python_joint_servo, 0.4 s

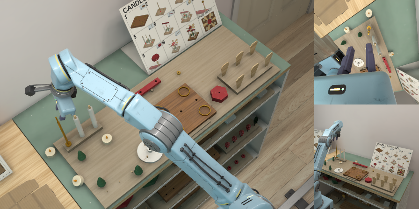R joints -20 44 -5 36 -16 107 91, 671 259 280, 11 30 -95, 96 -28 2, 30. Torso joints 451. Base. Camera -111 452 1400, 44 -32 -84, -65 -76 -5
arm.servo_j([-0.354, 0.770, -0.085, 0.626, -0.276, 1.871, 1.581])
arm.gripper.move(0.030)
torso.move(0.451)
base.move(0.000, 0.000, 0.000)

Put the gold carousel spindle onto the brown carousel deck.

arm.servo_j([-0.367, 0.860, -0.110, 0.510, -0.249, 1.855, 1.735])
